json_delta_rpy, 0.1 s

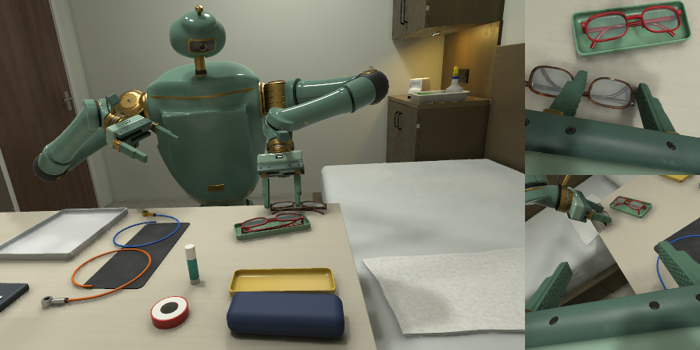R 457 -80 164, 34 83 -44, 88 -44 -16, 110. L 546 219 27, 60 -5 -80, -17 -98 -6, 62. Camera 1278 195 318, -96 -2 -29, 0 100 -8

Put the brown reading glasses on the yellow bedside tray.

{"left": {"position": {"x": -0.2, "y": 0.5, "z": -0.8}, "grip": 0.54}}
